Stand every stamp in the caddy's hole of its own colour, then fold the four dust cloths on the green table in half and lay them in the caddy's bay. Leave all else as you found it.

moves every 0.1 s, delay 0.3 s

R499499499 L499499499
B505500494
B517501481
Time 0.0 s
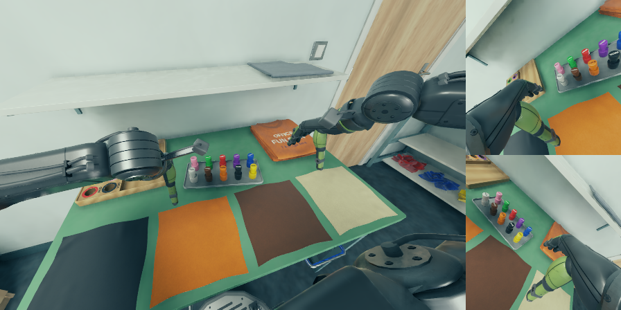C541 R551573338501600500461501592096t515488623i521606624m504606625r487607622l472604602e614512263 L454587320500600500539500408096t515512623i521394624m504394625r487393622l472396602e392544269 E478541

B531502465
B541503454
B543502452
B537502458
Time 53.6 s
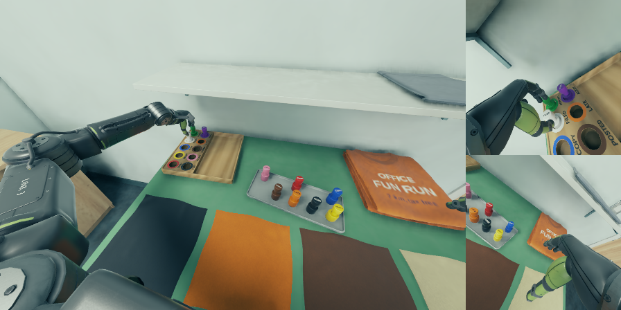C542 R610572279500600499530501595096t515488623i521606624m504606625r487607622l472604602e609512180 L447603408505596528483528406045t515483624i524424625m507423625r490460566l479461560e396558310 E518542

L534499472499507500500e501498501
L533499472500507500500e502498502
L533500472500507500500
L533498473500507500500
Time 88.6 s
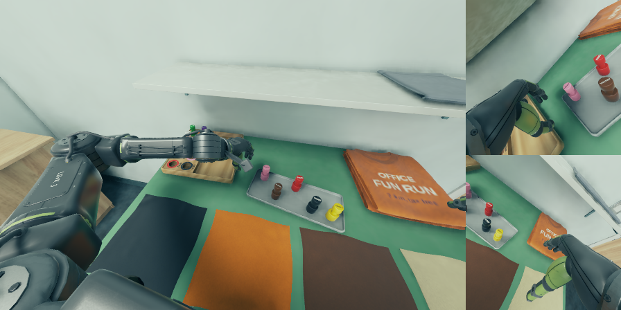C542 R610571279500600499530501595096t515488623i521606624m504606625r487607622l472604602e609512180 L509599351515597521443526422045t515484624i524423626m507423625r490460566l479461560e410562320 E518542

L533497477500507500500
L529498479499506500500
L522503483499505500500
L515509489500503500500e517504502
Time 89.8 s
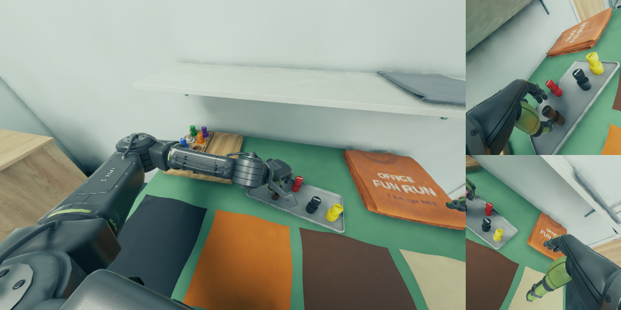C542 R609572279500600499530501595096t515488623i521606624m504606625r487607622l472604602e609512180 L536609332518597516429524434045t515484624i524423626m507423625r490460566l479461560e435569327 E518542

hold
Lt500495500i500506500m500505500
hold
Lt500495500i500506500m500505500
Lt500496500i500506500m500505500
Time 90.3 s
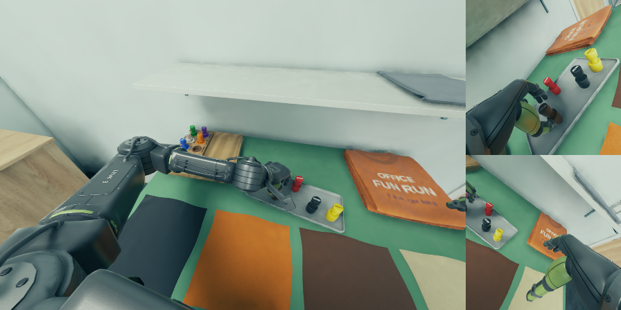C542 R609572279500600499530501595096t515488623i521606624m504606625r487607622l472604602e609512180 L536611332518597516429524434045t515483624i524424626m507423625r490460566l479461560e435570327 E518542

Lt500496500i500506500m500505500
Lt500496500i500506500m500505500
Lt500496500i500506500m500506500
Lt500496500i500506500m500506500
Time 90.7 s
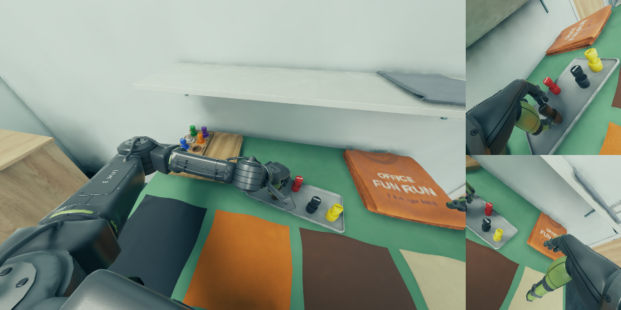C542 R609572279500600499530501595096t515488623i521606624m504606625r487607622l472604602e609512180 L536611332518597516429524434031t515477624i524432626m507431625r490460566l479461560e435570327 E518542

Lt500501500m500506500
Lt500495499i499503499m500502499l500500499
Lt501488497i499504498m499503498r500500498l500500498
Lt501483496i499505498m499504497r500500497l501500497
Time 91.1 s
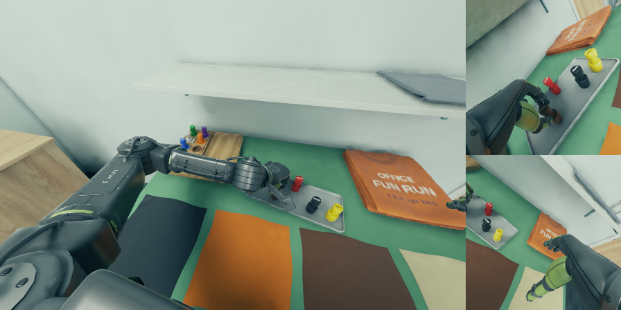C542 R609572279500600499530501595096t515488623i521606624m504606625r487607622l472604602e609512180 L536611332518597516429524434022t515475625i524439626m507436626r490460566l479461560e435570327 E518542

Li499506498m500505497r500500497
Li499508497m500507497r500500497l501499497
Lr500500497
Li499508498r500500497l500500498
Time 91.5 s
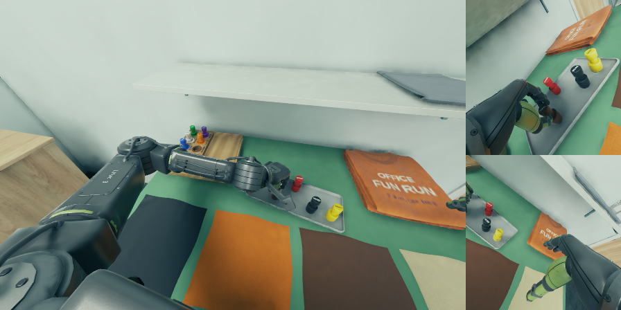C542 R609572279500600499530501595096t515488623i521606624m504606625r487607622l472604602e609512180 L536611332518597516429524434020t515473624i524439626m506437625r490460564l479461558e435570327 E518542

Lt501485496r500500497l500500498
hold
Lr500499497l500499498
L498499500
hold
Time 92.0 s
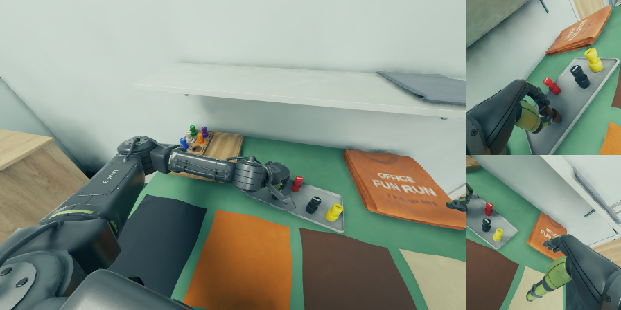C542 R609572279500600499530501595096t515488623i521606624m504606625r487607622l472604602e609512180 L536611332518597516429524434020t515473624i524440626m506437625r490460559l479460553e435570327 E518542

Lr499499499l500499499
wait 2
L499495500r500498499
L498490500
L497485501
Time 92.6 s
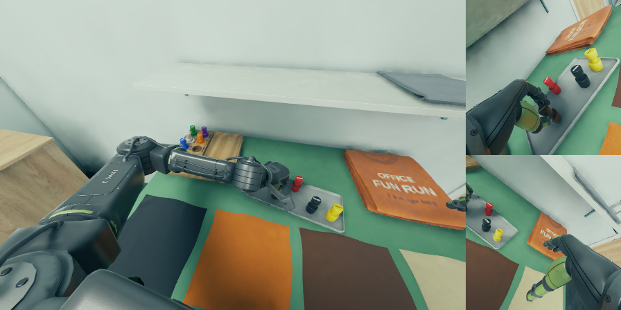C542 R609572279500600499530501595096t515488623i521606624m504606625r487607622l472604602e609512180 L536611332518597516429524434019t515473624i524440626m506437625r490458556l478459551e435570327 E518542

L494483503500498500500
L487485507500496499500e491489500
L479489511501494499500
L471493516501492500500
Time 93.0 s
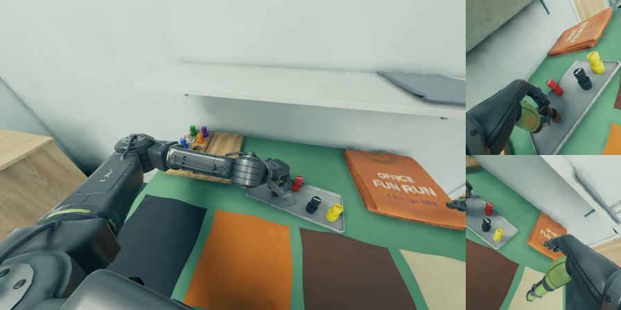C542 R609572279500600499530501595096t515488623i521606624m504606625r487607622l472604602e609512180 L535605333517597516429524433019t515473624i524440626m506437625r490457556l478459551e434567327 E518542

L467495519501490500500
L465497520500490499500
L466498521500490499500e471495491
L467499522500491500500
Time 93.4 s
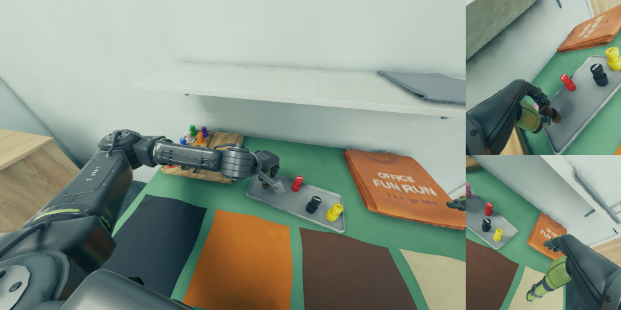C542 R609571279500600499530501595096t515488623i521606624m504606625r487607622l472604602e609512180 L524602339516597520438525426019t515473624i524440626m506437625r490457556l478459551e425564326 E518542

L468499524500492500500
L468500525500493500500
L468500525500493501500
L469500525500493501500
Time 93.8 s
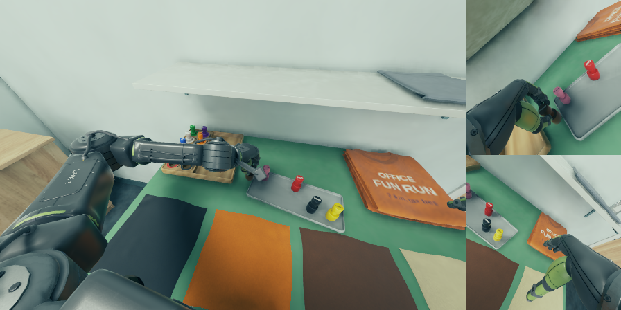C542 R609571279500600499530501595096t515488623i521606624m504606625r487607622l472604602e609512180 L509601349514597521449526418019t515473624i524440626m506437625r490457556l478459551e413563321 E518542

L469500525500493500500
L469500526500493500500e480496488
L469500525500493500500e483494489
L469500525500493500500
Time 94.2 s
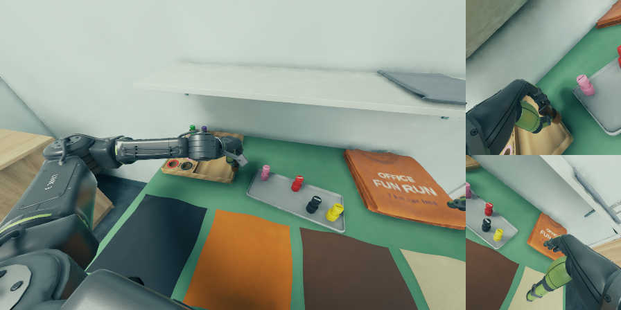C542 R610571279500600499530501595096t515488623i521606624m504606625r487607622l472604602e609512180 L496602360511597523457525413019t515473624i524440626m506437625r490457556l478459551e404562316 E518542

L469500525500493500500
L469500526500493500500t502485496i498508497m500506498
L469500525500493500500
L469500525500493500500
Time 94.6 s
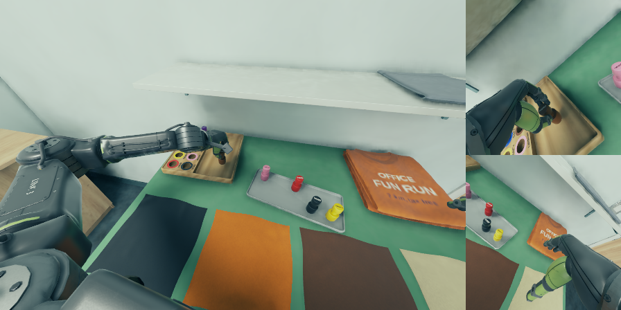C542 R610571279500600499530501595096t515488623i521606624m504606625r487607622l472604602e609512180 L482602371509597523467525409019t515473624i524440626m506437625r490457556l478459551e397561311 E518542

L470500525500494500500
L471500524500494500500
L472500522500494500500e495496496
L475499520500494500500e498497498
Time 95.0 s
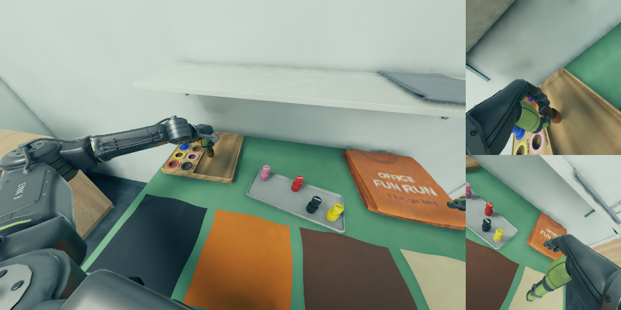C542 R610571279500600499530501595096t515488623i521606624m504606625r487607622l472604602e609512180 L469603382506597524476524406019t515473624i524440625m507437625r490457556l478459551e394560308 E518542

L479499517501495500500e499498499
L483500514501496500500
L485500512500497501500
L489498509500497500500t502489497i499506498m500504499
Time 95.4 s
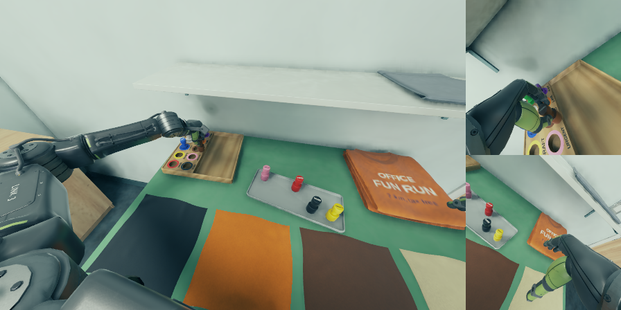C542 R610571279501600499530500595096t515488623i521606624m504606625r487607622l472604602e609512180 L458603391505597524484524404019t515473624i524440625m507437625r490457556l478459551e392560307 E518542

L493499506
L496499502
Li498506498
hold
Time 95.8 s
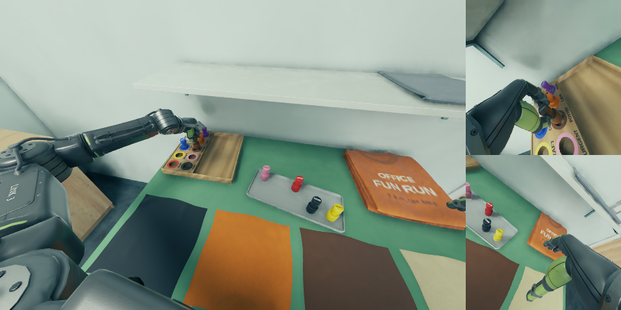C542 R610571279500600499530501595096t515488623i521606624m504606625r487607622l472604602e609512180 L452603395504597524487524404020t516473624i524440625m507437625r490457556l478459551e392559307 E518542

L500499500
hold
L501500500498500501500
L502501501497500502500
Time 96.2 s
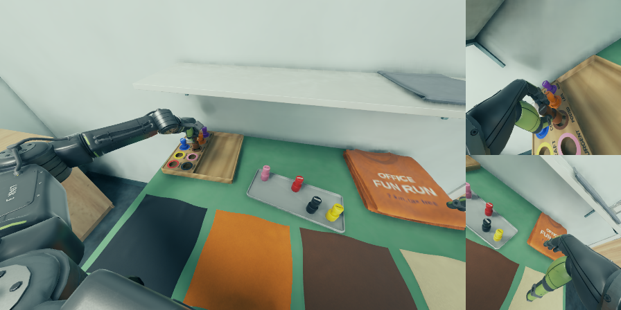C542 R610571279500600499530501595096t515488623i521606624m504606625r487607622l472604602e609512180 L452603395504597524487524404020t516473624i524439626m507437625r490457556l478459551e392559306 E518542

L503501501497500502500
L503501501497500502500
hold
L500501500
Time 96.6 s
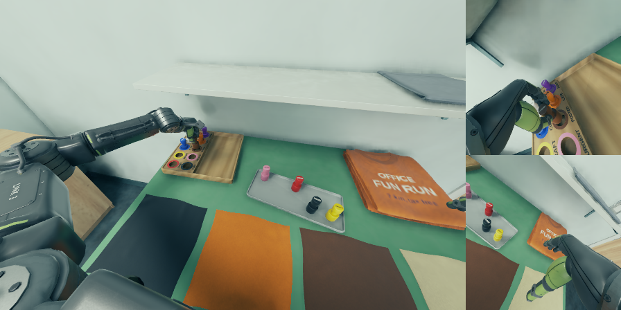C542 R610571279500600499530501595096t515488623i521606624m504606625r487607622l472604602e609512180 L453604395502598521487521403020t516473624i524439626m507437625r490457556l478459551e394559308 E518542

L500502499499500500500
L500503499t500489497
L500502499
L500502499
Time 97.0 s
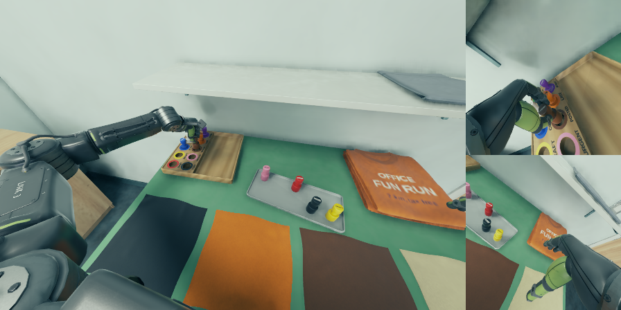C542 R610571279500600499530501595096t515488623i521606624m504606625r487607622l472604602e609512180 L453605396501598519487519403020t516473624i524439626m507437625r490457556l478459551e395559309 E518542

L500503500
L500504500
L500505500
L500505499
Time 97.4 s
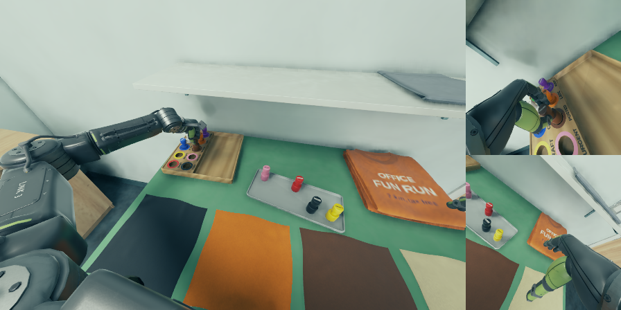C542 R610571279500600499530501595096t515488623i521606624m504606625r487607622l472604602e609512180 L453606395500598518487518403020t515473624i524439625m507437625r490457556l478459551e395560309 E518542

L500505499
L500504499
L500503500
L500501500
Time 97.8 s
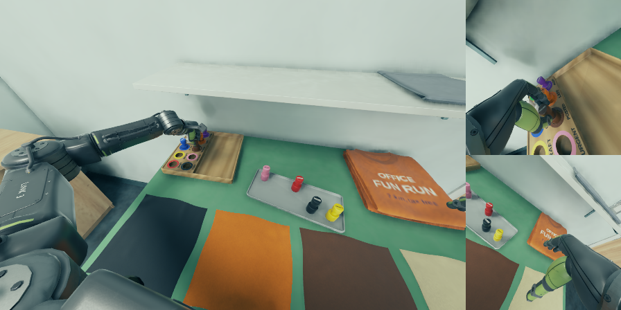C542 R610571279500600499530501595096t515488623i521606624m504606625r487607622l472604602e609512180 L453609395501598518487518403020t515473624i524439625m507437625r490457556l478459551e395561309 E518542

L500501500
hold
L500501499
hold
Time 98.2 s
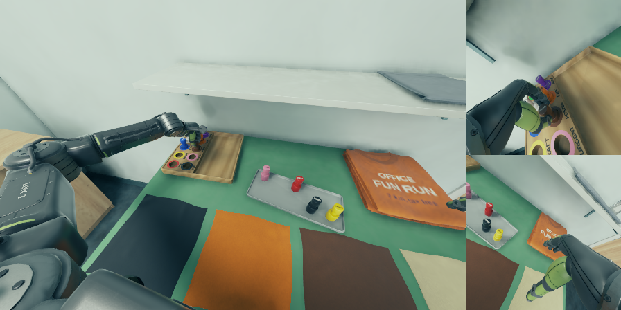C542 R610571279500600499530501595096t515488623i521606624m504606625r487607622l472604602e609512180 L453610395500598518487518403020t515473624i524439625m507437625r490457556l478459551e395561309 E518542

L500499500
Lt501487497i499507498m500505498
hold
hold
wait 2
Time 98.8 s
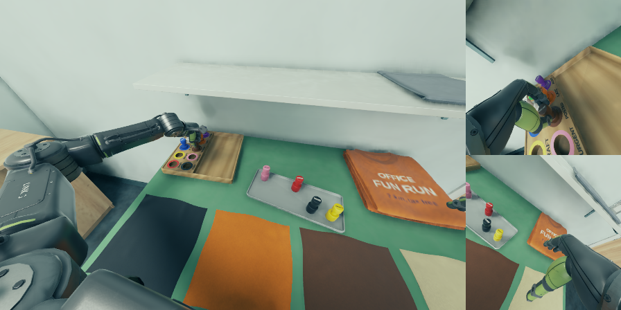C542 R610571279500600499530501595096t515488623i521606624m504606625r487607622l472604602e609512180 L453610396500598518487518403020t515473624i524440625m507437625r490457556l478459551e395561309 E518542

Lt501488497
Lt501494499i499503499m500502499
Lt500501500i500499500m500499500
L499500499t500502500i500497500m500498500
Lt500504500i500496500m500496500
Lt500511500i500485500m500488500r500502502l500501502
Lt500509500r500501504l501503503
Lt500505500r500502507l500502505
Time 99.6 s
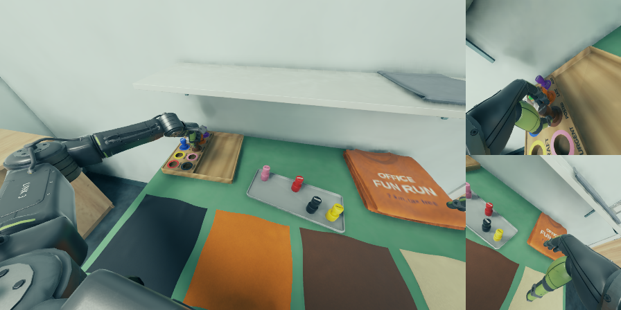C542 R610571279500600499530501595096t515488623i521606624m504606625r487607622l472604602e609512180 L453610395500598518487518403025t515476624i524437626m507434625r490457556l478459551e395561309 E518542

hold
Lr500500503l501500503
Lr500500502l501500502
L500495499502500500500r500500502
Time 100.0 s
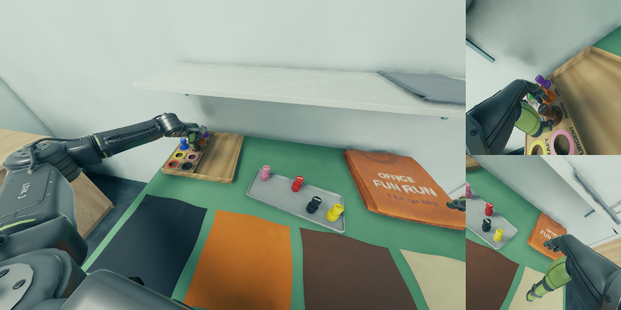C542 R610571279500600499530501595096t515488623i521606624m504606625r487607622l472604602e609512180 L453610395500598518487518403046t515484624i524423626m507423625r490459562l478461556e395561309 E518542

L500490499503500499500l500500502
L500484499505500498500r500500502
L500480499507500497500r500501501
L499484498505500498500
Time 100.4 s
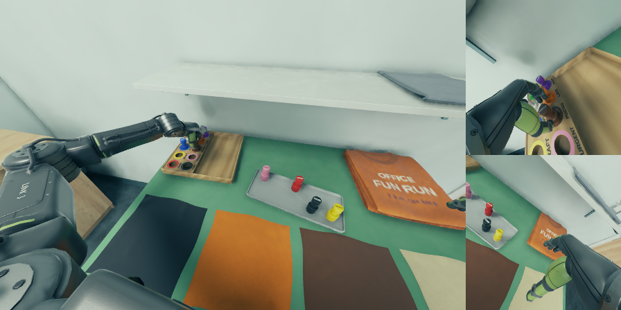C542 R610571279500600499530501595096t515488623i521606624m504606625r487607622l472604602e609512180 L453609395501598520487520403046t515484624i524423626m507423625r490459565l479461558e394561308 E518542

L500492499
hold
L500499500
hold
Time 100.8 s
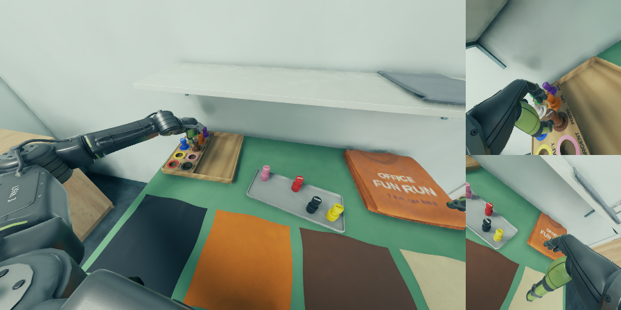C542 R610571279500600499530501595096t515488623i521606624m504606625r487607622l472604602e609512180 L453603395503596527488527405046t515484624i524423626m507423625r490460566l479461559e392560307 E518542

L509499493500502500500
L524499483500505500500
L534499477501507500500
L536499475500508500500
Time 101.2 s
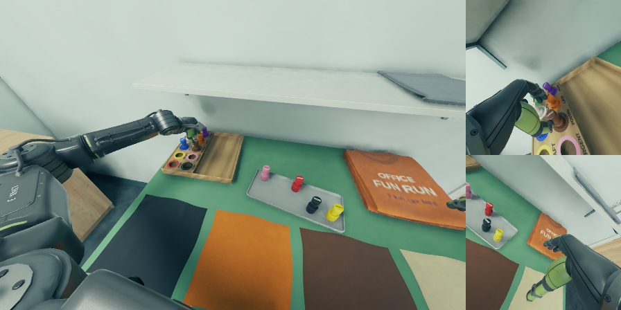C542 R610571279500600499530501595096t515488623i521606624m504606625r487607622l472604602e609512180 L454603394504596527487527405046t515484624i524423626m507423625r490460566l479461559e392560306 E518542

L536500475500508500500e508501507
L535500475500507500500e509499508
L535499476500507500500
L535498476500508500500
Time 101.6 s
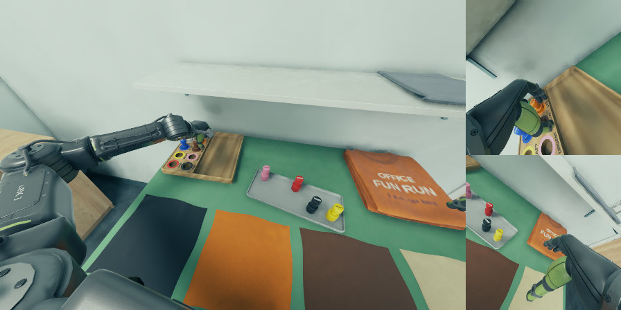C542 R610571279500600499530501595096t515488623i521606624m504606625r487607622l472604602e609512180 L470602384507596527476528407046t515484624i524423626m507423625r490460566l479461559e395561309 E518542

L536499475499508500500
L535499476499507500500
L535499476500507500500
L535499476500508500500e518501512
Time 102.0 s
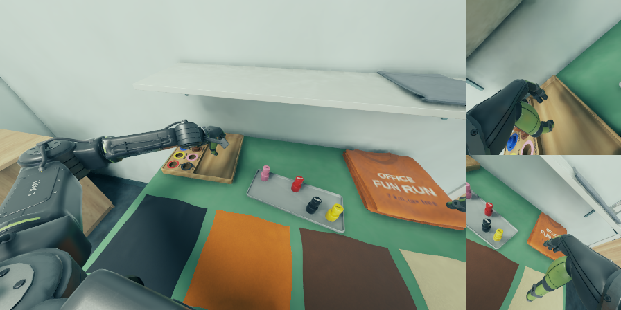C542 R610571279500600499530501595096t515488623i521606624m504606625r487607622l472604602e609512180 L484603375509596526467528410046t515484624i524423626m507423625r490460566l479461559e398562312 E518542

L535499475500508500500e519501512
L534499476500507500500e522503512
L535498476500507500500e523503512
L535498476500507500500e526501512
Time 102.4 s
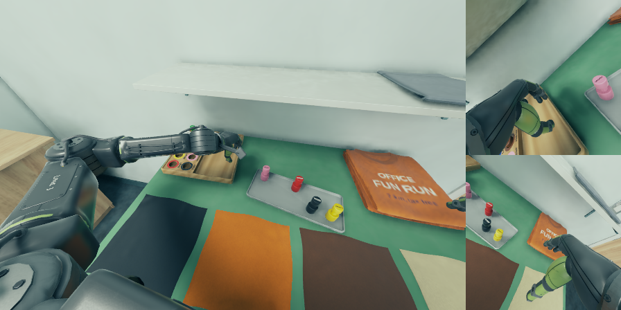C542 R609571279500600499530501595096t515488623i521606624m504606625r487607622l472604602e609512180 L501602364512596525456528415046t515484624i524423626m507423625r490460566l479461559e408564318 E518542

L535497476499508500500
L534497476499508500500
L535497476500508500500
L535497476500507500500
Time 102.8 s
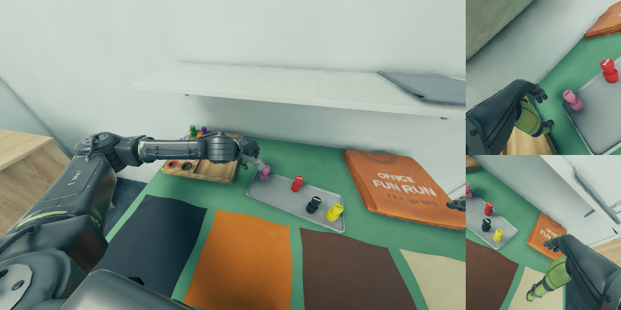C542 R610572279500600499530501595096t515488623i521606624m504606625r487607622l472604602e609512180 L517602353515596523447527420046t515484624i524423626m507423625r490460566l479461559e420565324 E518542

L534497476500507500500e531497508
L534497476499508500500
L534497476499508500500
L534496476500507500500
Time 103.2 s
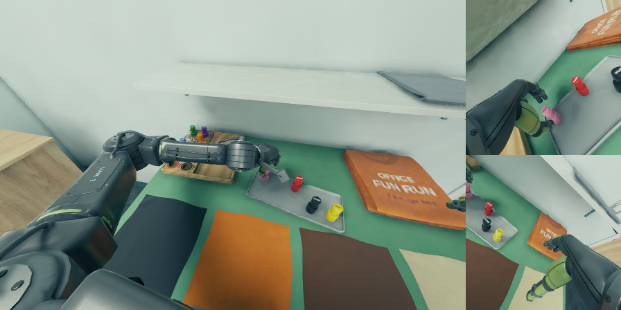C542 R609571279500600499530501595096t515488623i521606624m504606625r487607622l472604602e609512180 L533601343517596521438527426046t515484624i524423626m507423625r490460566l479461559e433565327 E518542

L534497476500507500500
L534497476500508500500
L534497476500508500500e534496498
L534496476500507500500e536495496
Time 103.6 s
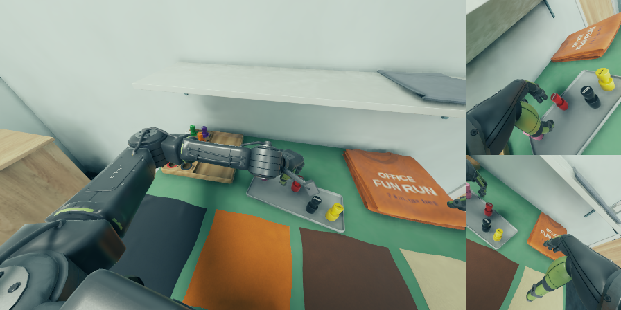C542 R609571279500600499530501595096t515488623i521606624m504606625r487607622l472604602e608512180 L547599334518597518431526433046t515484624i524423626m507423625r490460566l479461559e444564329 E518542

L534496476499507500500e534495495
L533496477499507500500
L531497478500507500500
L528499480500506500500
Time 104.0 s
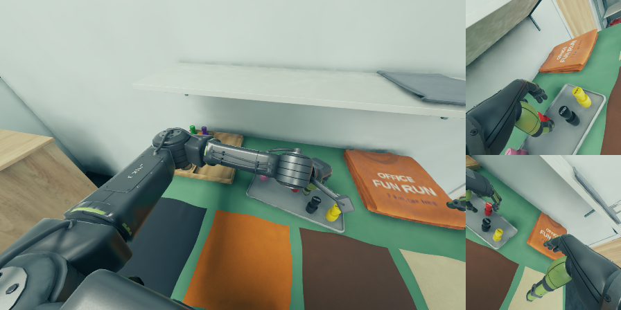C542 R609571279500600499530501595096t515488623i521606624m504606625r487607622l472604602e608512180 L564599322519597515422525442046t515484624i524423626m507423625r490460566l479461559e463563328 E518542

L521503485500505500500
L513509490500503499500
L506515495500502499500
L502518498
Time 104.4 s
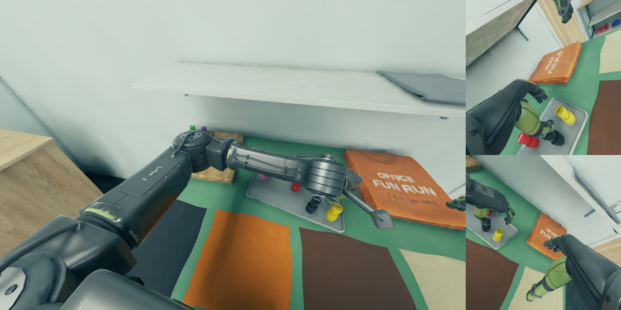C542 R609571279500600499530501595096t515488623i521606624m504606625r487607622l472604602e608512180 L577599314520597513417524449046t515484624i524423626m507423625r490460566l479461559e475563324 E518542

L500517499
L499514499
L499512500
L499509500e499502500
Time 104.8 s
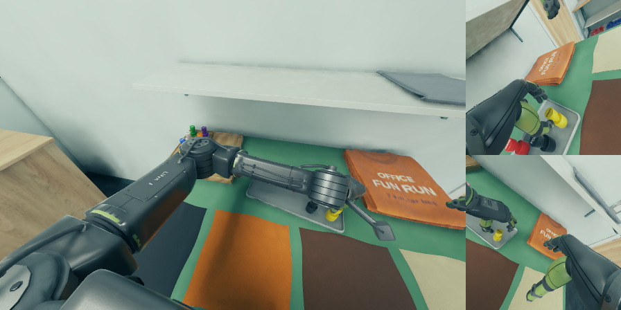C542 R609571279500600499530501595096t515488623i521606624m504606625r487607622l472604602e608512180 L579606313521597512416524451046t515484624i524423626m507423625r490460566l479461559e476567323 E518542

L498504500
hold
L499499500
Lt500495500i500506500m499505500
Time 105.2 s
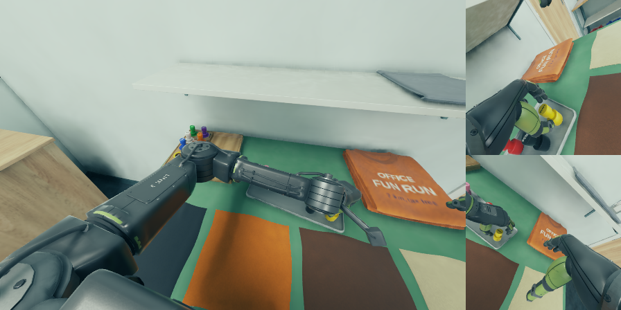C542 R609571279500600499530501595096t515488623i521606624m504606625r487607622l472604602e608512180 L579611313521597512416524451046t515484624i524423626m507423625r490460566l479461559e476570323 E518542

hold
Lt500495500i500506500m500505500
Lt500496500i500506500m500505500
Lt500496500i500506500m500505500
Lt500496500i500506500m500505500
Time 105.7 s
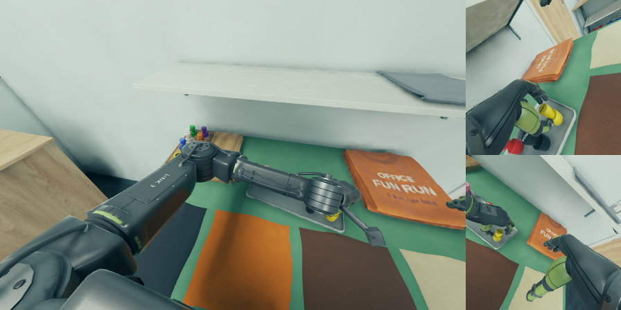C542 R609571279500600499530501595096t515488623i521606624m504606625r487607622l472604602e608512180 L579611313521597512416524451037t515480624i524428626m506428625r490460566l479461559e476570323 E518542

Lt500496500i500506500m500505500
Lt500496500i500506500m500505500
Lt501500500i500506500m500506500
Lt500497499i499502499m500501499
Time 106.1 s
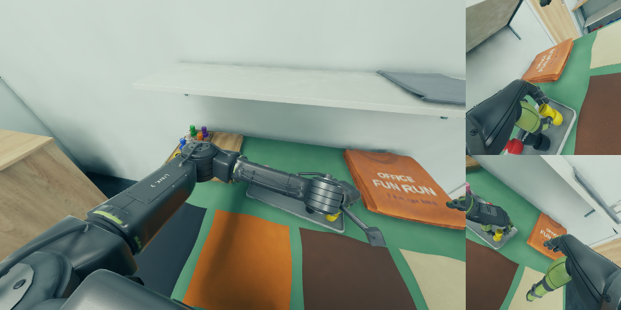C542 R609571279500600499530501595096t515488623i521606624m504606625r487607622l472604602e608512180 L579611313521597512416524451026t515475624i524436626m506434626r490460566l479461559e476570323 E518542

Lt501490498i499503498m500503498r500500499l500499499
Lt501484496i499505498m500504498r500500497l501500497
Lt501484496i499507498m500506498l501500497
Li499508498r500500497l501499497
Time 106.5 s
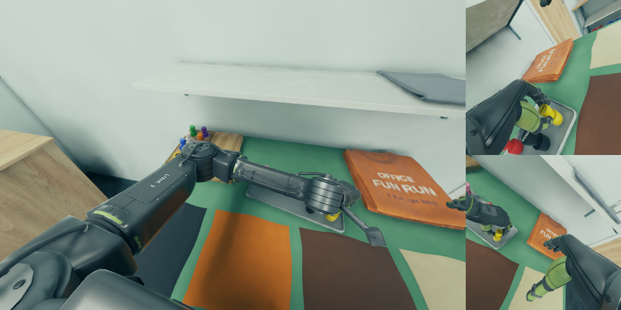C542 R609571279500600499530501595096t515488623i521606624m504606625r487607622l472604602e608512180 L579611313521597512416524451022t515475624i524439626m506437625r490460566l479461559e476570323 E518542

Lm500507497r500500497l501499498
Lr500500497l500500498
Lt502485496r500500497l500500498
L499498500
